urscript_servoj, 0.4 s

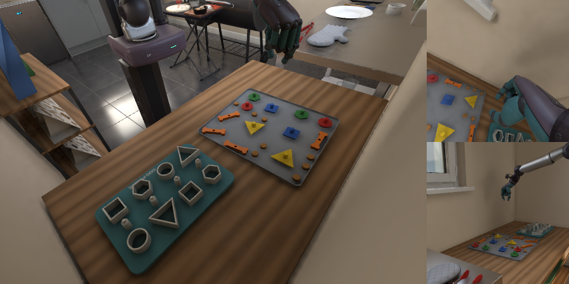R joints -5 35 3 72 -12 37 16, 707 76 334, 0 0 -100, 100 -3 0, 15, tips 15 25 124, 15 66 125, 6 43 73, -10 40 65, -21 39 59. Torso joints 743. Base. Camera 1000 -356 564, -56 41 -72, 64 77 -7
servoj([-0.0902, 0.6099, 0.0478, 1.2589, -0.2015, 0.6430, 0.2741])
rq_move(216)
set_thumb([0.015, 0.025, 0.124])
set_index([0.015, 0.066, 0.125])
set_middle([0.006, 0.043, 0.073])
set_ring([-0.010, 0.040, 0.065])
set_little([-0.021, 0.039, 0.059])
set_torso([0.743])
set_base([0.000, 0.000, 0.0000])

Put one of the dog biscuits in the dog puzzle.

servoj([-0.0884, 0.6066, 0.0482, 1.2644, -0.2011, 0.6398, 0.2729])
rq_move(207)
set_thumb([0.015, 0.023, 0.124])
set_index([0.015, 0.069, 0.125])
set_middle([0.007, 0.044, 0.074])
set_ring([-0.009, 0.040, 0.066])
set_little([-0.021, 0.039, 0.060])
